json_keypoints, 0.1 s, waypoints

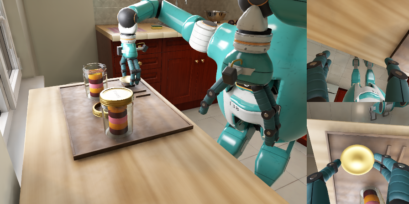R 313 -433 43, 0 0 -100, 23 97 0, 77, tips 0 -49 145, 12 45 147, -12 44 147. L 462 91 130, 0 0 -100, 0 -100 0, 126, tips 0 75 145, 12 -74 147, -12 -74 147. Base. Camera 857 243 363, -64 -63 -45, -71 71 2
{"right": {"points": [312.7, -432.4, 163.2, 301.5, -480.0, 43.5, 323.9, -385.9, 43.0], "thumb": [0.0, -49.1, 145.4], "index": [11.5, 45.2, 146.6], "middle": [-11.5, 44.2, 146.5]}, "left": {"points": [462.5, 91.4, 249.6, 462.4, 18.3, 129.6, 462.4, 164.4, 129.5], "thumb": [0.0, 75.1, 145.4], "index": [11.5, -74.0, 146.6], "middle": [-11.5, -74.0, 146.6]}, "base": [0.0, 0.0, 0.000]}

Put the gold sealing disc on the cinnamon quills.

{"right": {"points": [319.2, -433.0, 199.2, 307.9, -478.9, 79.4, 330.3, -388.0, 79.0], "thumb": [0.0, -48.8, 145.2], "index": [11.5, 43.8, 146.7], "middle": [-11.5, 42.3, 146.5]}, "base": [-0.4, -0.2, 0.000]}
